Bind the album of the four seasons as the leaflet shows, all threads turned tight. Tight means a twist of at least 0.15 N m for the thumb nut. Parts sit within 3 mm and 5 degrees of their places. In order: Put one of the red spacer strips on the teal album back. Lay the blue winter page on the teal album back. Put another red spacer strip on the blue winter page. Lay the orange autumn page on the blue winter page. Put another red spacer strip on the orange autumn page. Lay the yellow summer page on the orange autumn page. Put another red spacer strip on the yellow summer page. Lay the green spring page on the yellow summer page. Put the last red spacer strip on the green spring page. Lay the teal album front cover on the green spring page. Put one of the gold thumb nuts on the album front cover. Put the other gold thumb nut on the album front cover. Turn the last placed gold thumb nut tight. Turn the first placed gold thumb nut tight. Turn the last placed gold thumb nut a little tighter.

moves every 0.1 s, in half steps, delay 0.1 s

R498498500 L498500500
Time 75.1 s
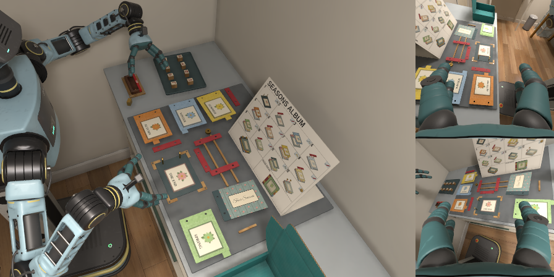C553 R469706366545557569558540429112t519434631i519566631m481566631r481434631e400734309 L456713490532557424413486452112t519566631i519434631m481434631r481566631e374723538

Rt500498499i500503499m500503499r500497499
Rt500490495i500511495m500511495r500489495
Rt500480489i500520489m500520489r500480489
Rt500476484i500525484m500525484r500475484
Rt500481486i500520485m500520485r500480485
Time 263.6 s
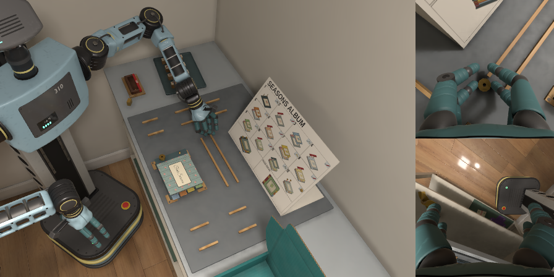C553 R415764355500600501415499553112t519421624i519578624m481579624r481422624e348699318 L517776469546586476454500411011t519511631i519484631m481480632r481519631e452699540

Lt500495500r500501500
Lt500496500i500505500
Li500506500
Li500506500
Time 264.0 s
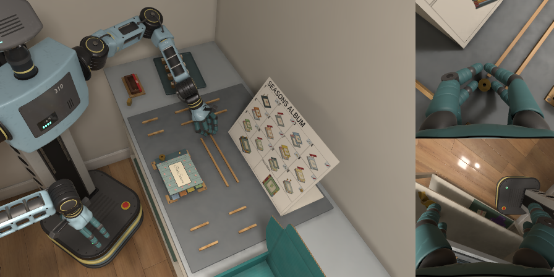C553 R415764355500600501415499553112t519421624i519578624m481579624r481422624e348699318 L517776469546586476454500411000t519505631i519490631m481480632r481520631e452699540

Lt500497499i500504499m500505499r500497500
L498496502t500495498i500505497m500508498r500494499
L498492502t500499499i500504499m500506499r500496500
L498482500t500497499i500506498m500504499r500497499
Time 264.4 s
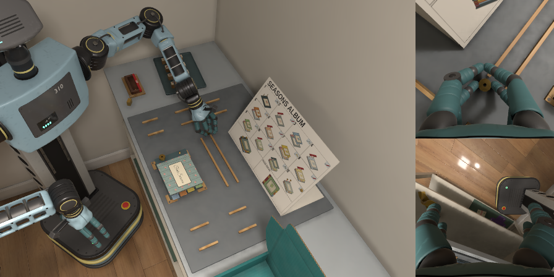C553 R415764355500600501415499553112t519421624i519578624m481579624r481422624e348699318 L517776469546586476454500411000t519505631i519492632m481482631r481519631e452699540

L498474500t500496498i500508497m500505498r500496498
L498466500r500495498
L498464500
L498468500
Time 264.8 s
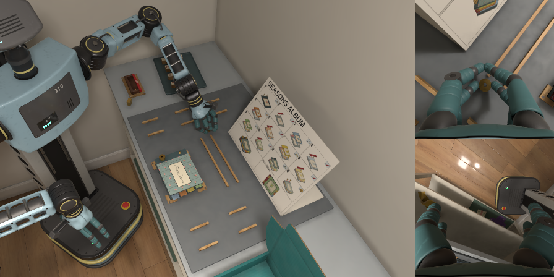C553 R415764355500600501415499553112t519421624i519578624m481579624r481422624e348699318 L517772469546586476454500411000t519505631i519493632m481482631r481519631e451698541

Lt500496498
Li500506497
Lt500497498
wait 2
L476482475500486500500
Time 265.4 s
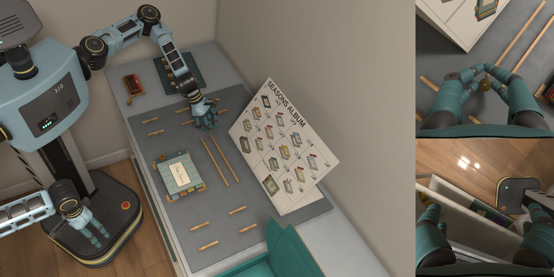C553 R415764355500600501415499553112t519421624i519578624m481579624r481422624e348699318 L517769469546586476454500411000t519505631i519493631m481482631r481519631e451697542

L456468446500474500500t500497499i500505498
L434458420500460498500
L427458408499454496500
L423466403499450496500
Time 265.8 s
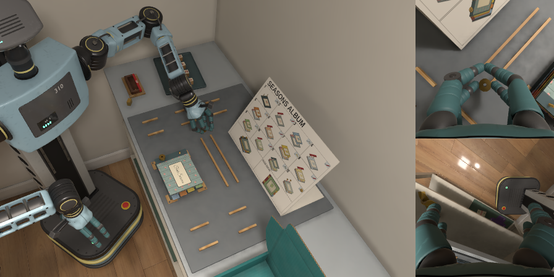C553 R415764355500600501415499553112t519421624i519578624m481579624r481422624e348699318 L511765462548586482465500406000t519506631i519493631m481482631r481519631e454698539

L425474406499452496500
L431486415498456498500t500497499
L443496429500464498500i500504498e558532401
L462512454500476498500t500498499
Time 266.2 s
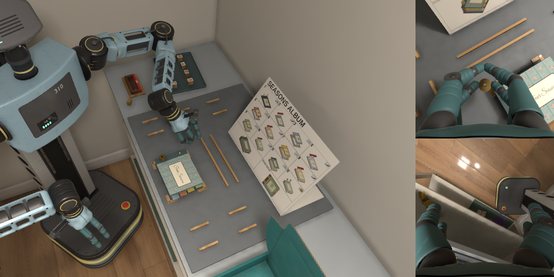C553 R415764355500600501415499553112t519421624i519578624m481579624r481422624e348699318 L499760446554584496493500400000t519506631i519493631m481482631r481519631e466705524

L480522478
L491520494500496500500
hold
Li500504498
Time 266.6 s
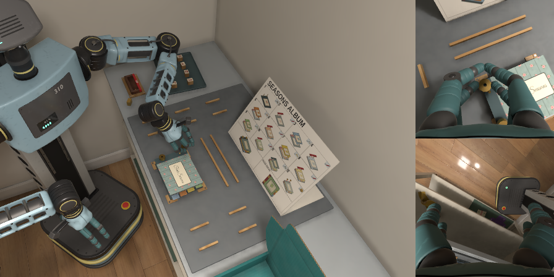C553 R415764355500600501415499553112t519421624i519578624m481579624r481422624e348699318 L494763440554584502504500400000t519506631i519493631m481482631r481519631e471709515

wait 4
L500500502
hold
hold
L500498502
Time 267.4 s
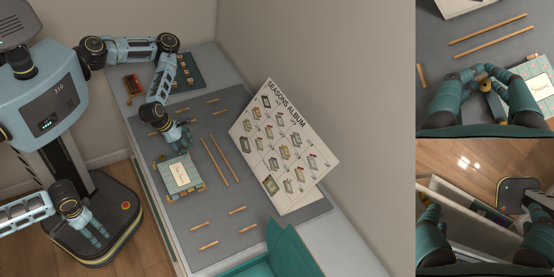C553 R415764355500600501415499553112t519421624i519578624m481579624r481422624e348699318 L494763440554584502504500400000t519506631i519493631m481482631r481519631e471709515

hold
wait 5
L491500496t500499499i500503498
L484500491500500498500
L478502487
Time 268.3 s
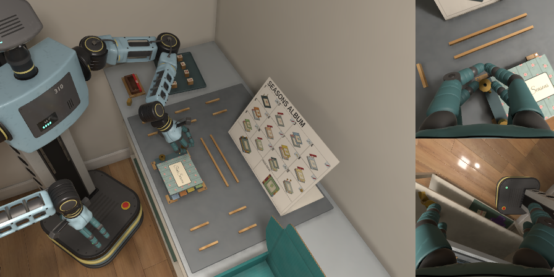C553 R415764355500600501415499553112t519421624i519578624m481579624r481422624e348699318 L494763440554584502504500400000t519506631i519493631m481482631r481519631e471709515

L478502487t500498499
L482502490
L487500493502500500500
hold
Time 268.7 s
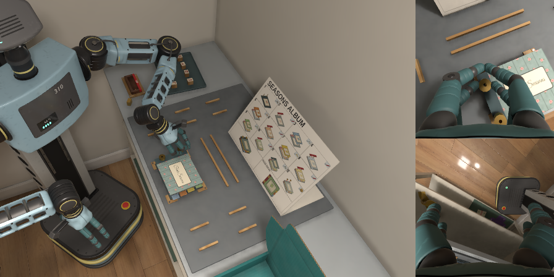C553 R415764355500600501415499553112t519421624i519578624m481579624r481422624e348699318 L490764438555584502504500400000t519506630i519493630m481482631r481519631e472710512

hold
L498500500
L498502502
L498506502
L498506502i500504499
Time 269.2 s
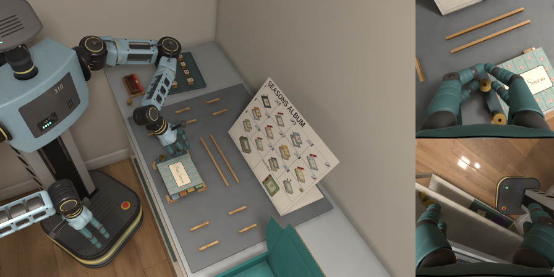C553 R415764355500600501415499553112t519421624i519578624m481579624r481422624e348699318 L490764437555584503504501400000t519506630i519493630m481482631r481519631e472711511

L500508502
L500508502
L500508502i500504498
hold
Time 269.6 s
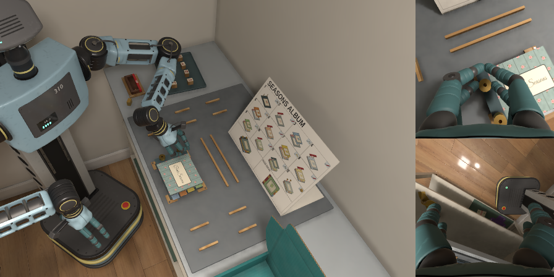C553 R415764355500600501415499553112t519421624i519578624m481579624r481422624e348699318 L490766437555584503504501400000t519506630i519493631m481483631r481519631e472711511

hold
L498500502
hold
hold
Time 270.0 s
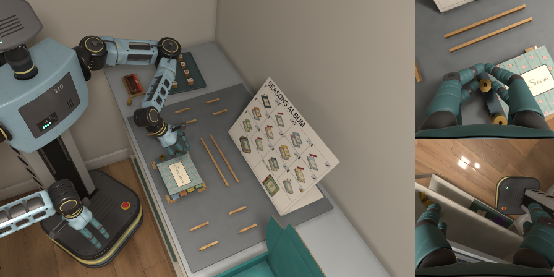C553 R415764355500600501415499553112t519421624i519578624m481579624r481422624e348699318 L490766437555584503504501400000t519506630i519493630m481483631r481519631e472711511

hold
L500498500500512498500
L500498500500526498500
L498498500500546500500
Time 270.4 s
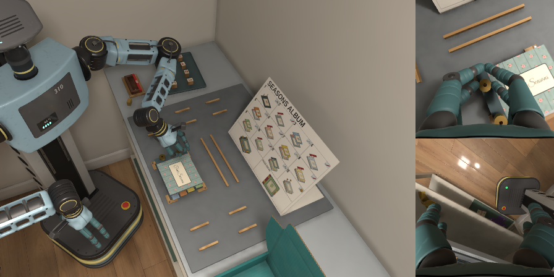C553 R415764355500600501415499553112t519421624i519578624m481579624r481422624e348699318 L490766437555583501501501400000t519506630i519493630m481483631r481519631e472711511

L498498498500564500500
L498498498498578500500
L496498497498584500500
L496498497498588500500i500503499
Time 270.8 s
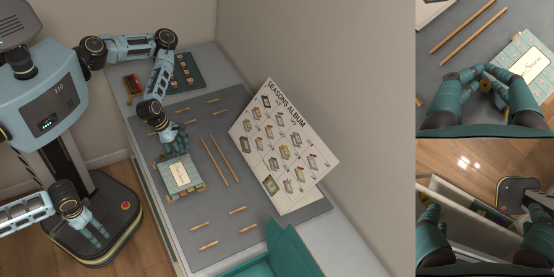C553 R415764355500600501415499553112t519421624i519578624m481579624r481422624e348699318 L490766436552584481463501407000t519506630i519493630m481483631r481519631e468708520

L497498495500588500500
L496498497500584500500
L496498497498578500500
L496498499498564500500
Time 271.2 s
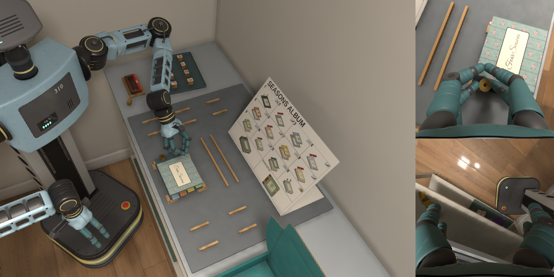C553 R415764355500600501415499553112t519421624i519578624m481579624r481422624e348699318 L489766435535584459422502437000t519506630i519493631m481483631r481519631e462703531

L496498499498550500500
L498498500500530500500
hold
hold
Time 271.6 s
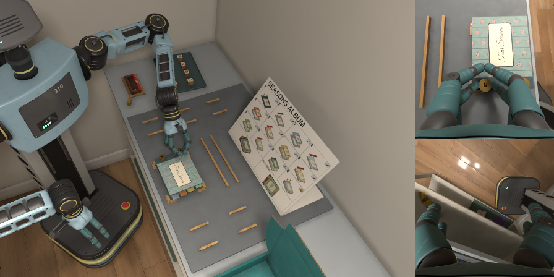C553 R415764355500600501415499553112t519421624i519578624m481579624r481422624e348699318 L488766434522584450408501461000t519506630i519493631m481483631r481520631e459701534

L498498502500502500500
hold
hold
hold
hold
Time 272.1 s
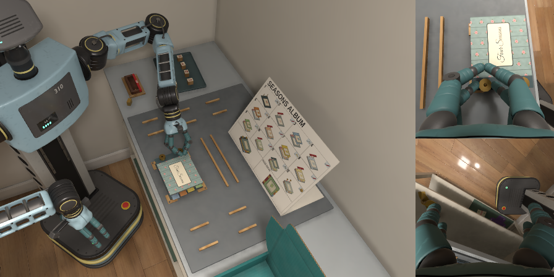C553 R415764355500600501415499553112t519421624i519578624m481579624r481422624e348699318 L488766434522584450408501462000t519506630i519493631m481483631r481520631e459701534

hold
Li500504498
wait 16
Li500503499
hold
hold
Lt500501500i500500499m500503499r500496499
Lt500511501i500491501m500498500r500501500
Lt500520501i500481501m500493500r500505500
Lt500520500i500480501m500492500r500506500
Li500486500r500505500
Lt500505499i500494499
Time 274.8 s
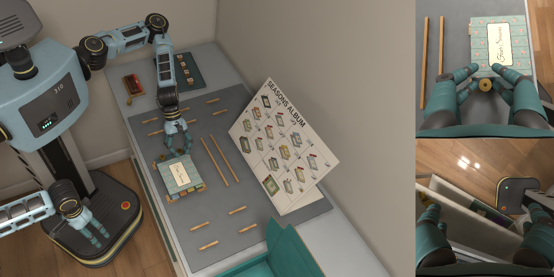C553 R415764355500600501415499553112t519421624i519578624m481579624r481422624e348699318 L488766434522584450408501462028t519523631i519479632m481478631r481523631e459701534

Lt500501500r500501500
Lt500499500
L498484500i500501500
L498460500
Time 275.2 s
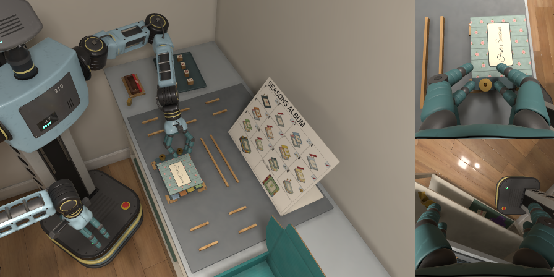C553 R415764355500600501415499553112t519421624i519578624m481579624r481422624e348699318 L488766434522584450407501462038t519527631i519473631m481474631r481526631e459701534

L498454500
L498468502t500499500i500501500
hold
hold
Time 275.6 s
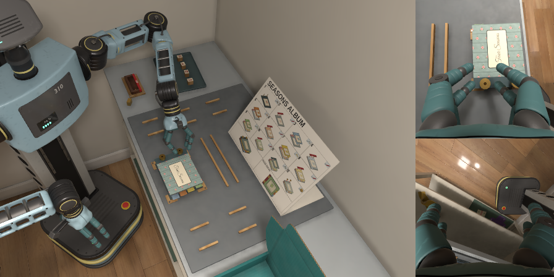C553 R415764355500600501415499553112t519421624i519578624m481579624r481422624e348699318 L488760434522584450408501462036t519526631i519474631m481474631r481526631e458700535

hold
Rt500510506i500494504m500490506r500508505 L498498500502484500500r500499500
Rt500515507i500490507m500485507r500513507 L498498500504466503500t500494499i500509498m500509498r500490498
Rt500515506i500490507r500513507 L498498498505442505500t500498500i500502500m500502500r500498500
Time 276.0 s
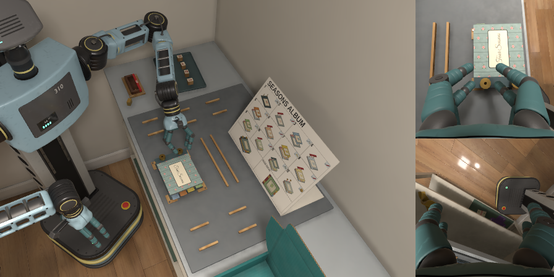C553 R415764355500600501415499553112t519426627i519575625m481575626r481425626e348699318 L488760434524584451409501458035t519526631i519474631m481475631r481525631e458700535

Rt500513503i500489505m500487504r500512504 L498500498507428505500t500492498i500512497m500512497r500488497e537508458
Rt500514500i500487502m500489501r500510501 L498498498509414508500t500501501i500498501m500498501r500503501
Rt500512500i500487501m500487501r500513501 L498498498509408508500
Rt500511500i500488500m500488500r500512500 L500498498508404510500
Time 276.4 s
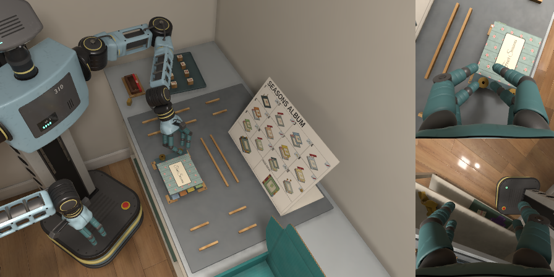C553 R415764355500600501415499553101t519445631i519562631m481559631r481439631e348699318 L489760435537587469436500423024t519521630i519481630m481481630r481519630e464701529

R502498502500498500500t500512500i500489500m500489500r500512500 L500498498506404511500
R514494511498484502500t500512500i500489500m500489500r500511500 L500498498504404513500
R532490523493466503500t500511500i500489500m500489500r500512500 L500500500502404513500
R554484537487444504500t500512500i500489500m500489500r500512500 L502500500500404512500
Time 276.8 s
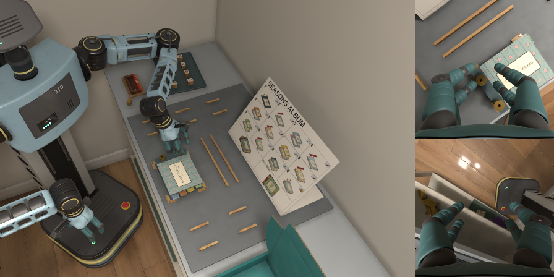C553 R416764356499600500413499549074t519459631i519549631m481546631r481453631e350699318 L489760435542591495488500401031t519523631i519477631m481477631r481523631e472704515

R570480547483428505500t500512500i500489500m500489500r500511500 L502500500499404514500
R581478555481416504500t500512500i500489500m500489500r500512500 L504498501497404514500
R586478558479408502500t500512500i500489500m500488500r500512500e620478542 L502498500496404511500
R588480560478406498500t500512500i500488500m500488500r500512500 L502500502492404511500
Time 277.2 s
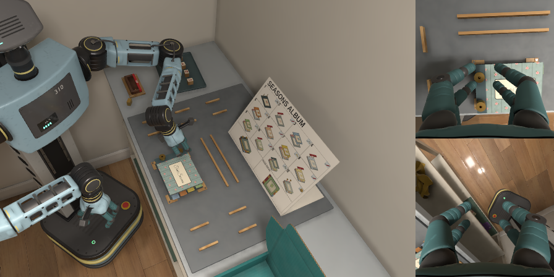C553 R429761363498599490400499507048t519473631i519536631m481534631r481466631e367698321 L490760435530594516545501411031t519523631i519477631m481477631r481523631e475707504

R588482560477404493500t500506500i500488500m500487500r500512500 L502500502490404508500e505498474
R588484560480404490500t500506500i500487500m500487500r500513500 L504500503488404508500
R586486558482404486500i500488500m500494500r500506500 L504498501489404506500
R587488556483404484500i500494500m500495500r500506500 L504498503489404504500
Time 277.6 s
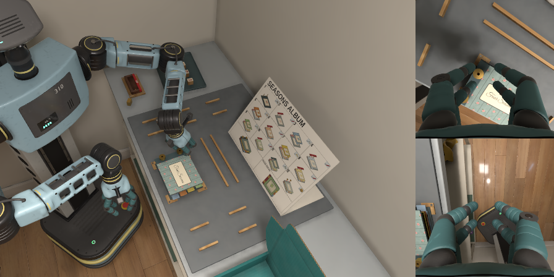C553 R445758373510597479413499451024t519482631i519523632m481520632r481480631e385694330 L490760435513596523587500450031t519523631i519477631m481477631r481523631e476708499

R587492556485404481500t500502499i500498499m500497499r500503499 L502498502487404504500
R587494556488404479500t500500499i500498500r500503500 L502500502487404502500e498502512
R587498554490404478500 L501500504486404499500
R587500554494404476500t500499500i500498500r500501500 L502500502487406495500
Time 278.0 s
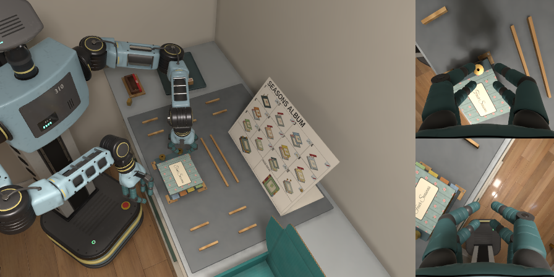C553 R461756383531593483454499411017t519485630i519518631m481516631r481483631e393693336 L491760436498598519600501507031t519523631i519477631m481477631r481523631e476709500

R588502552497404475500 L501500504489406496500
R588504550501404476500 L501500504489404494500
R588508550505404474500 L502500502489404492500
R590510550509404475500 L500498502490404490500
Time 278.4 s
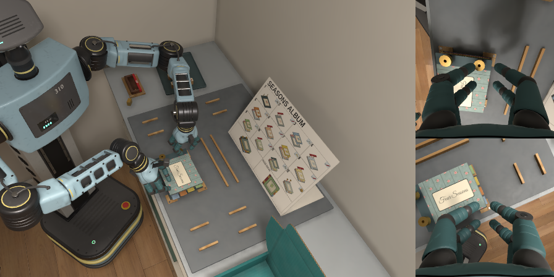C553 R477757393547588504510499400017t519484631i519517631m481516631r481484631e396695339 L491761436493599509580500560031t519523631i519477631m481477631r481523631e474710504

R588512548511406476500 L500500502492406490500
R585512543513410478500 L499500504494412491500
R578514538514420482500 L499502504496420491500
R561520531513438486500 L498510502498438491500
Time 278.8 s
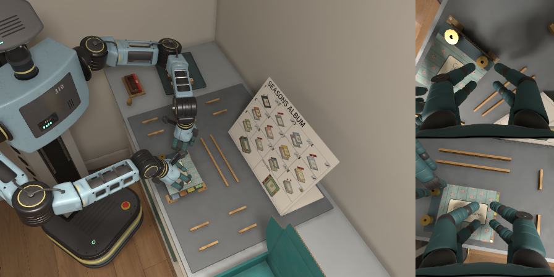C553 R493759403546582536562500421017t519484631i519517631m481516631r481484631e400703345 L492761437497600501536500593031t519523631i519477631m481477631r481523631e473711509

R539524520510458490500 L498516500499458494500
R518520510 L498514500499478496500
R506510501503492495500
L496500499500498500500
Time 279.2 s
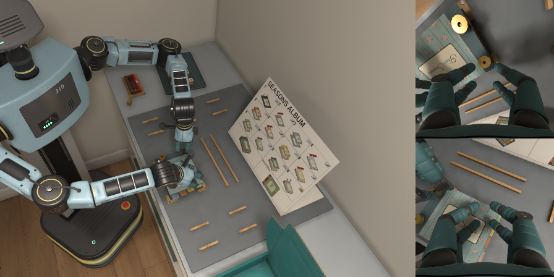C553 R500763407539577550579500439017t519484631i519517631m481516631r481484631e406711355 L492763437500600500512500599031t519523631i519477631m481477631r481523631e472712510

hold
hold
hold
hold
R494498499
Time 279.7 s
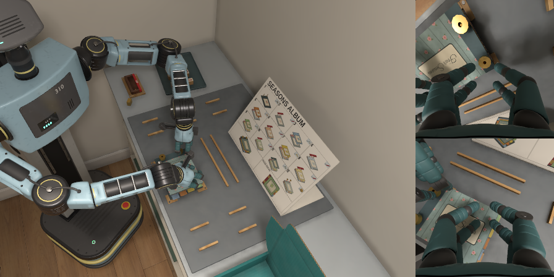C553 R500763407540577551579500439017t519484631i519517631m481516631r481484631e406711356 L492763437500600500511500599031t519523631i519477631m481477631r481523631e472712510

R495498497 L496498499
R495498497
hold
hold
hold
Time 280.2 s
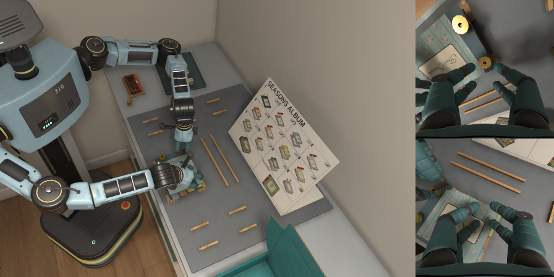C553 R500763406540577551579500439017t519484631i519517631m481516631r481484631e405711355 L492763437500600500512500599031t519523631i519477631m481477631r481523631e472712510

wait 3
R496506499 L498508500
R496512499 L496516499
R496518499 L496524499
R498518500 L496522499
R498516500 L498520500
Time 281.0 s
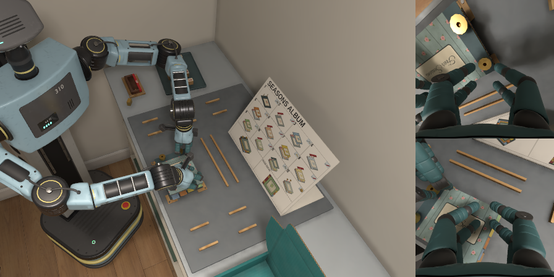C553 R500765406540577551579500439017t519484631i519517631m481516631r481484631e405712355 L492766437500600500512500599031t519523631i519477631m481477631r481523631e472712510

R498512502 L498514500
R496510501500500500500 L498508500
R496510499 L498504500
L498504500
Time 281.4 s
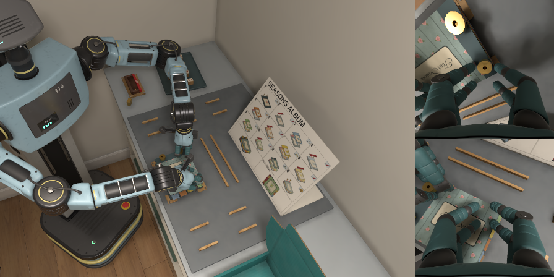C553 R500767406540576551579500439017t519484631i519517631m481516631r481485630e406713356 L491769437500600500512500599031t519523631i519477631m481477631r481523631e472713510

Rm500500501r500498501 L498502500
hold
hold
Rr500497502 Lt500494500i500505500m500505500r500495500
L498498500
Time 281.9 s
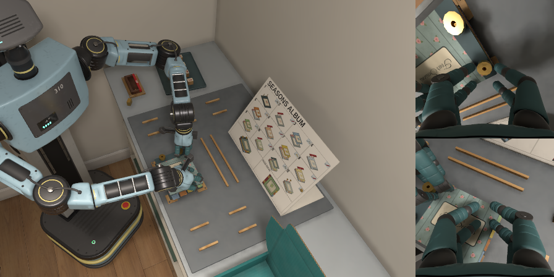C553 R500767406540577551579500439017t519484631i519517631m481516631r481485630e406714357 L491769437500600500512500599031t519523631i519477631m481477631r481523631e471714510

Li500505500r500495500
L498498498500504500500t500497499i500503499m500503499r500496499
L497498493500526500500t500494498i500509497m500509497r500491497
Rr500496502 L496498489500556500500t500490496i500515495m500514495r500486495
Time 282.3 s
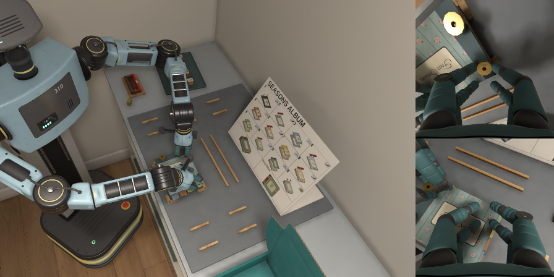C553 R500767406539577551579500439017t519484631i519517631m481516631r481485631e406713357 L491769437500600500512500599021t519518631i519481631m481482631r481518631e472714510

L493498484500594498500
L489498482500622498500t500491497i500513496m500507498
L483498482500640500500t500493498i500510497m500500501r500499500e507490487
Rr500495502 L480498486500644500500t500495499i500507498m500496502r500503502e506488489
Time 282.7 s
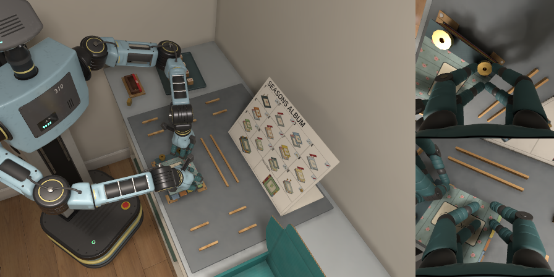C553 R500767406539577551579500439017t519484631i519517631m481516631r481485631e406713357 L490769435500600500556500583018t519517631i519483631m481493627r481507627e472713509

R498510500500500500500 L478498489500646500500t500496499i500505499m500495502r500505502
L474498495500646500500t500497499i500503499m500494502r500506502
Rm500502501 L476498499500646500500i500502499r500506501
Rm500502501r500495502 L475498503500646500500t500497499m500496501r500505501
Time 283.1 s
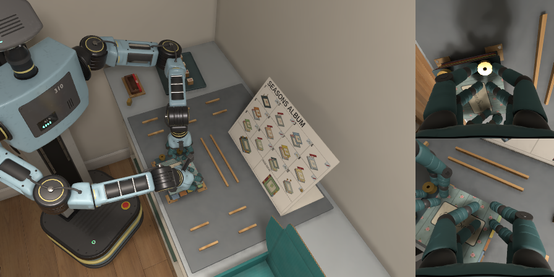C553 R500767406539577551579500439017t519484631i519517631m481515631r481485631e406713357 L487769433500600500600500510019t519518631i519482631m481489629r481511629e473712508

Rm500502500 L478498510500646500500i500501500m500497501
L479498514500646500500i500503499m500499500r500500501
Rr500494502 L482498517502646500500t499494498i500506498m500503499r500496499
L486498520502648498500t499493498i500508498m500505499r500495499
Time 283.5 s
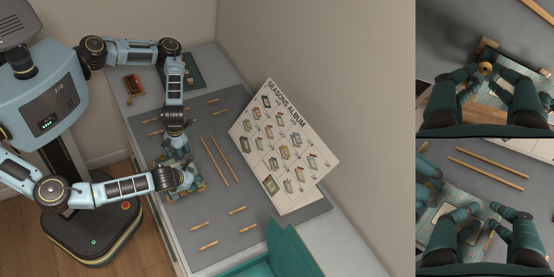C553 R500767406539577551579500439017t519484631i519517631m481516631r481485631e406713357 L483769434500600499570500429020t519518631i519482631m481485630r481515630e472711510

L492498521500648498500i500507498m500504499e496484518
L498498522500646500500t500494498i500506498m500502499r500499499e496482520
Rm500502501 L502498523500646500500t500496499i500504499m500498500r500502500
L508498522500646500500t500497499i500503499m500497501r500503501
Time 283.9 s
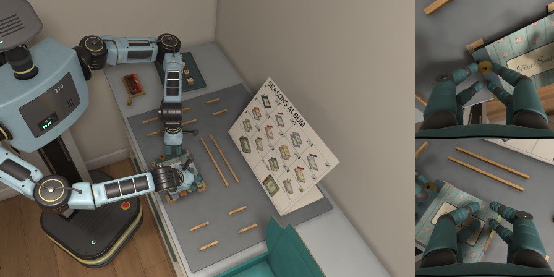C553 R500767406539577551579500439017t519484631i519517631m481516631r481485631e406713357 L482769438500600500489500401019t519517631i519482631m481489629r481511629e472708513

L513498519500646500500i500503499m500496501r500504501
Rr500493503 L515498515502646500500t500498499i500502499m500496501r500503501
L518498510500646498500r500503501
L521498506500646498500t500497499i500504499m500499500r500500501
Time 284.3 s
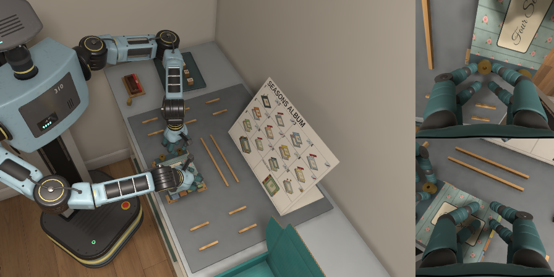C553 R500767406539577551579500439017t519484631i519517631m481516631r481485631e406713357 L484769441500600500416500445020t519517631i519481631m481486630r481514630e471707516

L522500500500648500500t500495499i500509498m500505499r500496499
L523500496500648500500t500493498i500513496m500508497r500492497e506492489
L520498490500648500500i500512496m500507498e509490484
Rr500492502 L517498487500642500500t500494498i500509497m500503499r500497499
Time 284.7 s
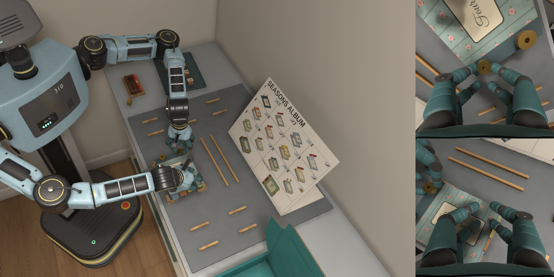C553 R500767406539577551579500439017t519484631i519517631m481516631r481485631e406713357 L488769442500600500405500530019t519517631i519482631m481488629r481512629e471706515

L511498486500620498500t499496499i500507498m500498501r500502501
L509498487500590498500t499497500i501505499m500496502r500505502
L504498493500552498500t500498500m500495502r500505502
L501500496500524500500i501504499m500495502r500504502
